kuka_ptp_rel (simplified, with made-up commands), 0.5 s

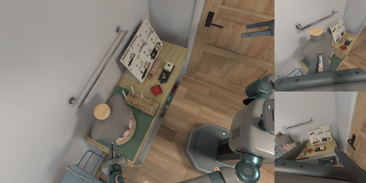R joints 98 134 -38 129 -59 77 34, 232 -555 632, 87 -2 -50, -24 -90 -38, 128. L joints 73 38 -17 70 80 -95 -29, 786 351 521, 50 -62 -60, -76 -65 5, 14. Torso joints 853. Base. Camera 491 353 1571, 24 -32 -92, -93 -35 -13

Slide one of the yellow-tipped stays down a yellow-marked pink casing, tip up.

R: PTP_REL {A1 0.06, A2 0.10, A3 0.12, A4 0.01, A5 0.14, A6 0.09, A7 -0.04}
L: PTP_REL {A1 4.90, A2 -2.31, A3 -1.55, A4 -12.93, A5 -1.45, A6 0.82, A7 -8.74}
L: GRIP(0.1)
